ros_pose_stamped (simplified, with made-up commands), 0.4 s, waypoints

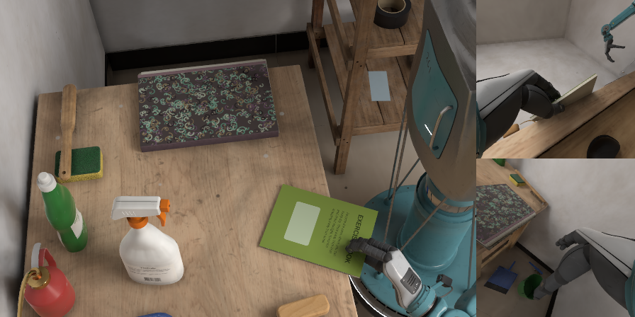R 446 -388 184, 0 0 -100, 100 0 0, 96, tips 15 -12 123, 21 106 124, 4 106 125. L 344 263 5, 70 -66 -28, -21 19 -96, 1, tips 15 -38 124, 21 -54 125, 4 -55 125. Camera 589 775 1116, -3 -56 -83, -99 11 -4
right_pose: {position: {x: 0.4460, y: -0.3884, z: 0.1839}, orientation: {x: -0.707, y: -0.707, z: 0.000, w: 0.000}}
right_gripper: {position: 0.0960}
right_thumb: {thumb_x: 0.0150, thumb_y: -0.0120, thumb_z: 0.1231}
right_index: {index_x: 0.0212, index_y: 0.1056, index_z: 0.1243}
right_middle: {middle_x: 0.0040, middle_y: 0.1063, middle_z: 0.1253}
left_pose: {position: {x: 0.3439, y: 0.2632, z: 0.0053}, orientation: {x: -0.320, y: 0.733, z: -0.552, w: 0.238}}
left_gripper: {position: 0.0011}
left_thumb: {thumb_x: 0.0153, thumb_y: -0.0382, thumb_z: 0.1240}
left_index: {index_x: 0.0213, index_y: -0.0540, index_z: 0.1250}
left_middle: {middle_x: 0.0040, middle_y: -0.0547, middle_z: 0.1250}

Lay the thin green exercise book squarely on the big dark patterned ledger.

right_pose: {position: {x: 0.4457, y: -0.3885, z: 0.1840}, orientation: {x: -0.707, y: -0.707, z: 0.000, w: 0.000}}
left_pose: {position: {x: 0.3448, y: 0.2635, z: 0.0155}, orientation: {x: -0.320, y: 0.733, z: -0.551, w: 0.237}}
left_gripper: {position: 0.0000}
left_thumb: {thumb_x: 0.0193, thumb_y: -0.0705, thumb_z: 0.1065}
left_index: {index_x: 0.0193, index_y: -0.0325, index_z: 0.1134}
left_middle: {middle_x: 0.0049, middle_y: -0.0431, middle_z: 0.1185}
